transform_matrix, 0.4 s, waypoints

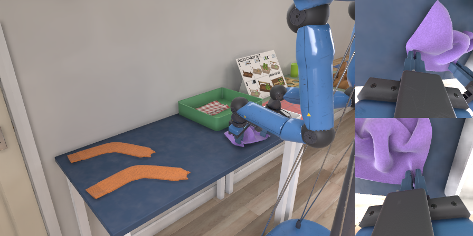R 336 -23 837, 20 5 -98, 26 -96 0, 10. L 358 140 852, 22 -32 -92, 5 -94 34, 4. Base. Camera -346 1041 1477, 72 -56 -41, -63 -78 -4
right matrix: 0.943 0.264 0.203 0.336 0.258 -0.965 0.055 -0.023 0.210 0.001 -0.978 0.837; gripper: 0.010
left matrix: 0.973 0.052 0.223 0.358 0.124 -0.939 -0.321 0.140 0.193 0.340 -0.920 0.852; gripper: 0.004
base: 0.000 0.000 0.000

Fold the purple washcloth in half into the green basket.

right matrix: 0.944 0.265 0.195 0.336 0.259 -0.964 0.053 -0.021 0.202 0.001 -0.979 0.834; gripper: 0.004
left matrix: 0.973 0.052 0.223 0.359 0.124 -0.938 -0.323 0.140 0.193 0.342 -0.920 0.851; gripper: 0.000
base: -0.001 0.000 0.000
